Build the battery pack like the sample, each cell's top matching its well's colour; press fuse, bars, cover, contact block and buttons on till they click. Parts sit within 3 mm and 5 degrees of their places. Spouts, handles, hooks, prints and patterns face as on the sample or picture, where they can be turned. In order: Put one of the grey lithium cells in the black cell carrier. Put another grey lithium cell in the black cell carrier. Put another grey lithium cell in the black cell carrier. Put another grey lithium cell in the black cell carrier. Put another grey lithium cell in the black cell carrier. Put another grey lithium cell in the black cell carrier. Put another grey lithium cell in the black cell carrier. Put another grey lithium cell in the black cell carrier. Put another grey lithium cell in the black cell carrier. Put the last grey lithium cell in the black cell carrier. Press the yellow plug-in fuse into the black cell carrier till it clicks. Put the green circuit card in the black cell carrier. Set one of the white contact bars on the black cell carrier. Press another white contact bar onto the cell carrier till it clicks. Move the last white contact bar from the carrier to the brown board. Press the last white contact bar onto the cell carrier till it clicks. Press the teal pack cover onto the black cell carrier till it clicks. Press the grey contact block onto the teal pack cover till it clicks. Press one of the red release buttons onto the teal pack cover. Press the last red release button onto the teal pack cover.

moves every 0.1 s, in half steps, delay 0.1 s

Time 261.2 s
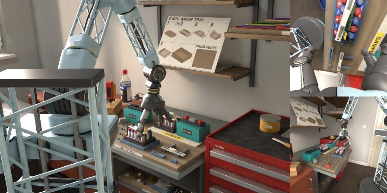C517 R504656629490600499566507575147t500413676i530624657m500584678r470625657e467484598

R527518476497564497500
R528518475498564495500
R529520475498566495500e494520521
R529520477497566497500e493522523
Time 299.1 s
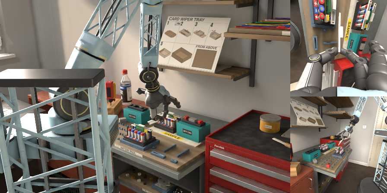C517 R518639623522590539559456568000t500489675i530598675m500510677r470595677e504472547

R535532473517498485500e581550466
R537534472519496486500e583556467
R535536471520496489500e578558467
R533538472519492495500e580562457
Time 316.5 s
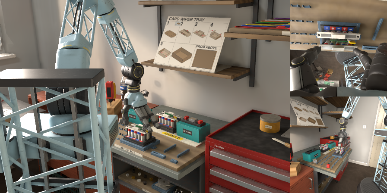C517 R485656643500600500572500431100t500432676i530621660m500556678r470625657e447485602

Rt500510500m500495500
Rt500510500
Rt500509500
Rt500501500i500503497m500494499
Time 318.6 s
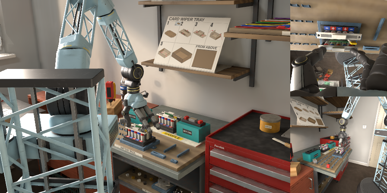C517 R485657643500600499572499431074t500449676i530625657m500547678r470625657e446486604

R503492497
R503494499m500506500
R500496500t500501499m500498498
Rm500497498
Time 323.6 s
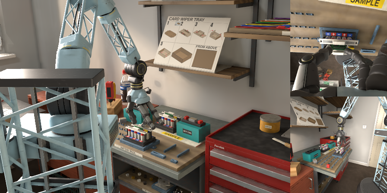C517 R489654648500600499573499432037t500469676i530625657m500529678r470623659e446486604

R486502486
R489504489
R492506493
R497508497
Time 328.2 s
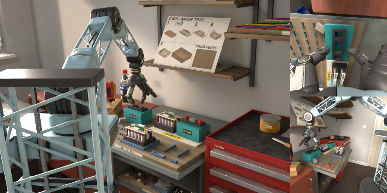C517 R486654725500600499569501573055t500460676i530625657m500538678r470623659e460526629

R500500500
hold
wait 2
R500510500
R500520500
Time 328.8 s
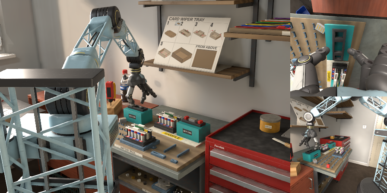C517 R486654725500600499569500573055t500460676i530625657m500538678r470623659e460526629

R500524500
R500520500t500501500m500498500r500502498
R500514500t500504500m500495500
hold
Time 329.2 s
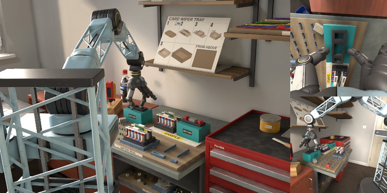C517 R486658725500600499569500573055t500460676i530625657m500538678r470623659e460528630

Rt500505500m500495500
Rt500505500m500495500
Rm500495500
Rt500504500m500495500
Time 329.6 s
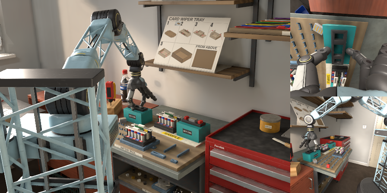C517 R486659725500600499569500573045t500464676i530625657m500533678r470622659e460529630

Rt500499500m500495500
Rt500505499m500492498r500502498
Rt500516496i500496503m500476492r500499501
Rt500527491i500493506m500462483r500495504
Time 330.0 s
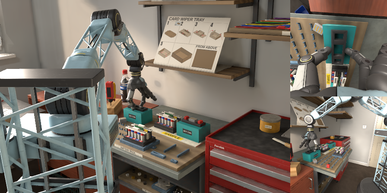C517 R486659725500600500569500573041t500465676i530625657m500530678r470622659e460529630

R501488498t500529489i500492507m500459480r500492506
R502460496t500529489i500492506m500458480r500491507
R502432486i500492506r500492506
R500420463i500492506r500492505
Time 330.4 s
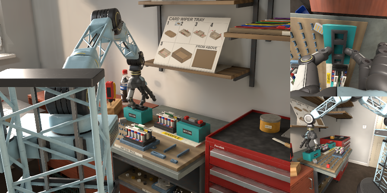C517 R486656725500600499569500573037t500468675i530617664m500528678r470615665e460527629

R500426435i500492505r500494504
R502440410i500492505r500495503
R505450392i500496503r500494503
R503460380i500495503r500496502
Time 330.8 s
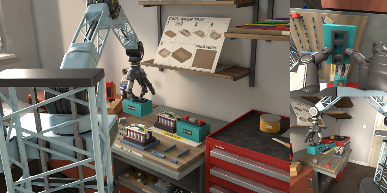C517 R486642715500600500569500573037t500468675i530608670m500528678r470607670e459508619

R503466376496500500500i500496502r500496502
R504472374i500499500r500495502
R505476375i500499500
R504484372i500497501r500495502
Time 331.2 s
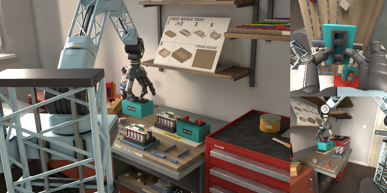C517 R487634686500600499569500573037t500468675i530602673m500528678r470601674e458488604

R503492376r500496502
R504504385500500500500i500495502
R505514398i500495502
R502516421
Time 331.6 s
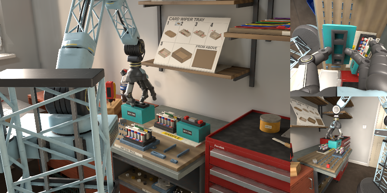C517 R488632660500600500569500573037t500468675i530599674m500528678r470595676e459475589

R502512447
R502506475
hold
R499498502500500500500
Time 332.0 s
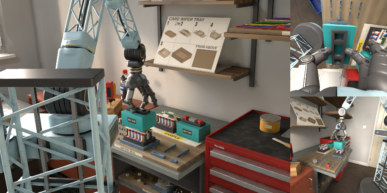C517 R489634647500600500569500573037t500468675i530595676m500528678r470595677e460472584

R499498502
hold
hold
hold
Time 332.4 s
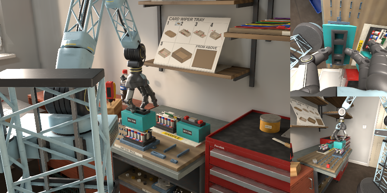C517 R489634648500600500569500573037t500468675i530595676m500528678r470595677e460472584

R500502500499500502500
R500508500497500501500
R503522499
R502534501
R500538500
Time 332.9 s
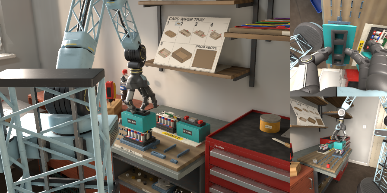C517 R489637648500600499569501573037t500468675i530595676m500528678r470595676e461474586

R500538500
R500538500
R501538498
R500528500
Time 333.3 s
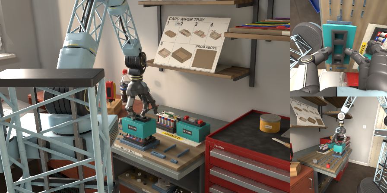C517 R489645648500600499569501573037t500468675i530595676m500528678r470595677e463478592

R500516500
R500504500
hold
hold
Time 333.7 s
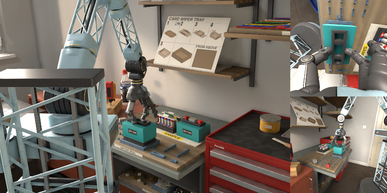C517 R489650648500600499569501573037t500468675i530595676m500528678r470595677e464481595

R500502500
R498504499
R500506500
R500508500
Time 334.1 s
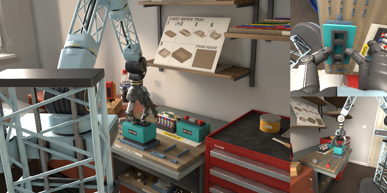C517 R489650648500600499569501573037t500468675i530595676m500528678r470595677e464481595

R500508500
R498508499
R498508499
R500508500
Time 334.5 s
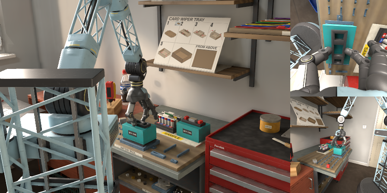C517 R489652648500600499569501573037t500468675i530595676m500528678r470595677e464482596

R500504500
R500504500
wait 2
R500510500
R501516498
R501520498
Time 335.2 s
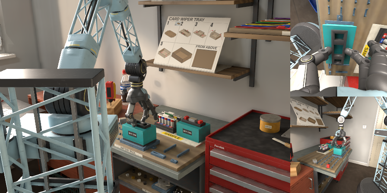C517 R489653648500600499569501573037t500468675i530595676m500528677r470595677e465483597

R500526500
R500532500
R501536498
hold
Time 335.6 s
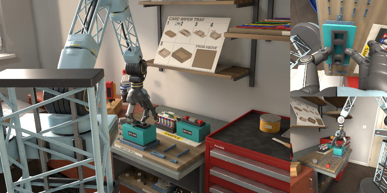C517 R489653648500600499569501573037t500468675i530595676m500528677r470595677e465483597

R499534497
R499526497
R499516497
R499506497
R499498497
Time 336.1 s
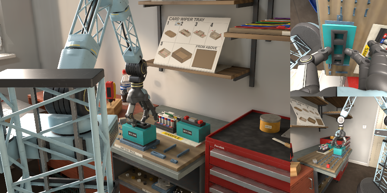C517 R489653648499600499569501573037t500468675i530595676m500528677r470595677e465483597

R499496497
hold
hold
hold
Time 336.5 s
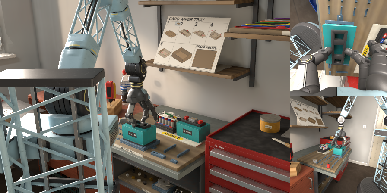C517 R489653647500600499569501573037t500468675i530595676m500528677r470595677e464483596

Rt500515496m500477493
Rt500500499m500499500
Rt500499500m500501500
hold
Rt500499500
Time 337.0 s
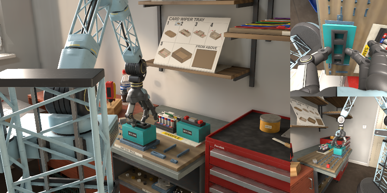C517 R489653647500600499569501573041t500466675i530595676m500531678r470595677e464482596

Rm500500499
Rt500496500m500503500
hold
Rm500502500
Rt500499500i500513493m500503500r500514493
R500484500500502500500t500503501i500529481m500497501r500530480
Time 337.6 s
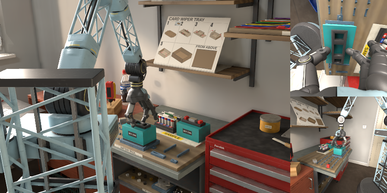C517 R489653647500600499569501573047t500462675i530595676m500533678r470595676e464482596

R501458503i500528482
R495444511500510500500t500504500m500496500
R492450525500520500500i500506495m500495499r500506495
R486470544500534500500t500510498i500497503m500485496r500497503
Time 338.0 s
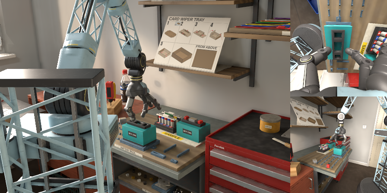C517 R488644649500600499573501569042t500465676i530624657m500531678r470623658e462478592

R480492561500546500500t500500501i500500499m500499500r500501499
R475510572500556500500t500500501i500501499m500504501r500501499
R474522580500562500500m500508502
R473528582500564500500t500499500
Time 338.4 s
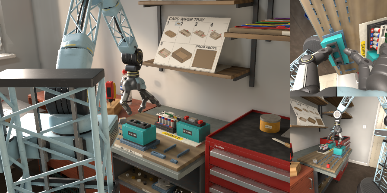C517 R484643662499600499592501538036t500468676i530624658m500528678r470624658e454481597

R473532582500564500500
R473534582501564498500
R473534582501564498500
R472534579501564498500
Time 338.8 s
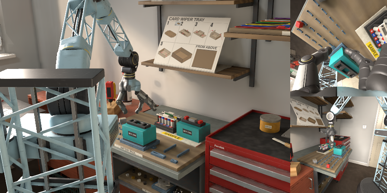C517 R478650680500600498600500491039t500467676i530625657m500530678r470624657e444493610

R472534579503564499500
R474536580503564499500
R474536580503564499500
R473536577502564501500
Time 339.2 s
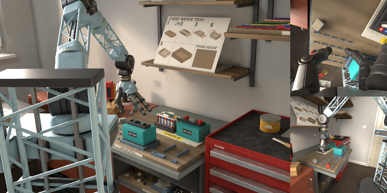C517 R472657697500600498584499445039t500467676i530625657m500530678r470624657e433508621

R471536572502564501500
R473534567503562499500
R475532561503556499500
R480528550503546499500
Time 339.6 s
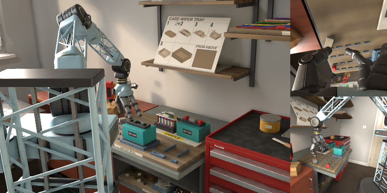C517 R466665713500600499550499413039t500467676i530625657m500530678r470624657e425525629

R485522537500536500500
R490512524502524501500
hold
R502500501
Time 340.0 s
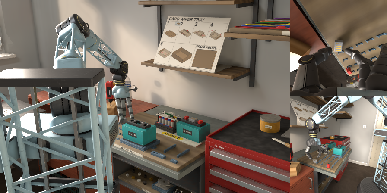C517 R462669720500600499528499404039t500467676i530625657m500530678r470624657e422535633

hold
R500502500500500500500
hold
hold
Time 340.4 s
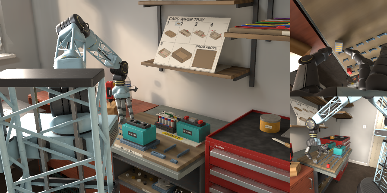C517 R463669720500600499528500404039t500467676i530625657m500530678r470624657e422535633

hold
R500510500
R500520500
R501526498498502499500
R501524498t500502500m500498500
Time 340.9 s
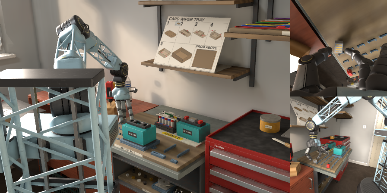C517 R463672720500600499528499404039t500467676i530625657m500530678r470624657e422537633

R498516499t500505500m500495500
R500508500
Rt500505500m500495500
Rt500505500m500495500
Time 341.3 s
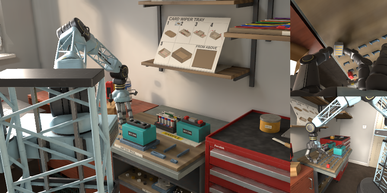C517 R463675720500600499527499404031t500471676i530625657m500526678r470624657e422540634

Rt500505500m500495500
Rt500505500m500495500
Rt500503499i500499501m500494498
Rt500509497i500494505m500484494r500496504
R501494498t500516493i500493506m500474488r500493506
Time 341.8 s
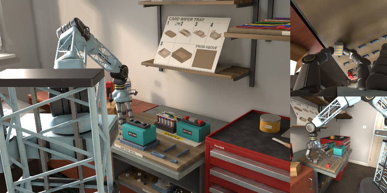C517 R463675720500600499527499404024t500475676i530625657m500523679r470624657e422540634

R501468498500498500500t500518492i500493506m500472487r500493506
R502440496500496500500t500519493i500492506m500471488r500492506
R505424483500486500500i500492506r500492506
R511426468500474500500i500492506r500492506
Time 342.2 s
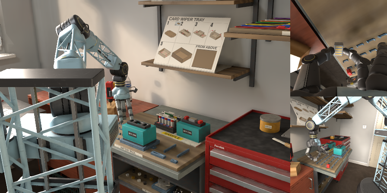C517 R463668719500600499528499404021t500476675i530617664m500521678r470617663e422535633

R518438449500458500500i500492505m500471487r500492505
R524450434500446500500i500492505r500492505
R526462424497438501500i500493504r500492505
R530468421497436501500i500492504r500492505
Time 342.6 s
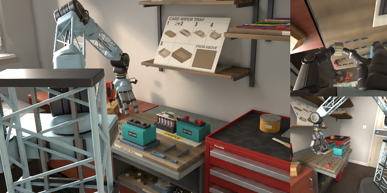C517 R466655709500600500555500416021t500476675i530607670m500521678r470607670e424517626

R528474421498436499500r500493504
R528474421498436499500i500494503
R527476423497436501500i500495502
R531476424497436501500
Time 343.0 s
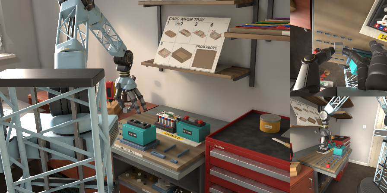C517 R472649692500600499587499451021t500476675i530599674m500521678r470599675e432502617

R529478423498436499500i500497501r500498501
R528478421498436499500
R528480421497436501500
R530484421497436501500
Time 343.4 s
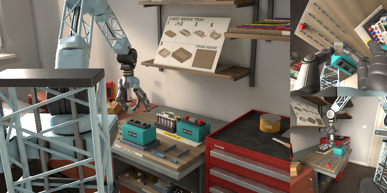C517 R479644676501600499600499498021t500476675i530595676m500521678r470598675e442489607

R529490423499436502500
R525496422500436500500
R526506426498442499500
R522514435497448501500
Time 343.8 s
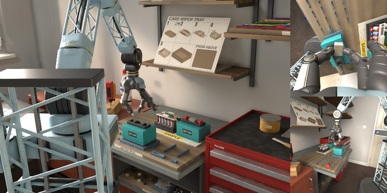C517 R485642659501600500590500545021t500476675i530595676m500521678r470597676e453480596

R518518451497458501500
R513516462498470499500
R506508479498486499500
R502502494500496500500
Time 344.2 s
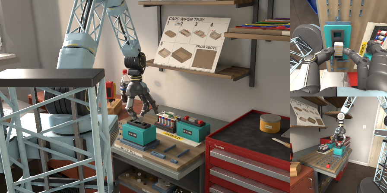C517 R489645648501600499571500571021t500476675i530595676m500521678r470597676e461478592

hold
hold
hold
hold
R499502502
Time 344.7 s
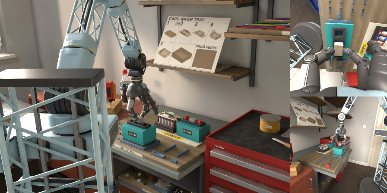C517 R489646647501600499569500572021t500476675i530595676m500521678r470597676e461478592

R497504501503500499500
R497504501
R497504501503498497500
R497508501
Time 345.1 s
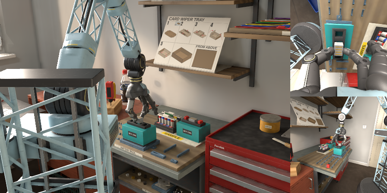C517 R489646647502600500569499572021t500476675i530595676m500521678r470597676e461478592

R498510499
R501510498
R503510499
R500512500
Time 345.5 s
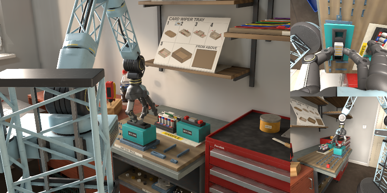C517 R489648647502600501569498573021t500476675i530595676m500521678r470597676e461479593

R499510502
hold
R500504500
hold
hold
